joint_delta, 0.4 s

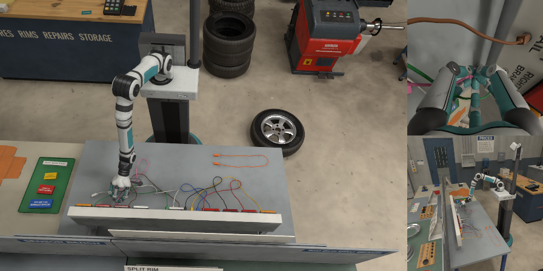R joints 16 62 103 -2 -34 37, 705 -182 953, 74 -20 -64, 35 -71 62, 6, tips 0 -16 146, 6 -5 141, 6 6 142, -5 8 142, -16 3 144. Torso joints 895. Base. Camera 1194 247 2393, -55 1 -84, -4 100 4

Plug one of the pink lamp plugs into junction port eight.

R524360595464540515502t500524484i478510480m485481481r514479480l532500476
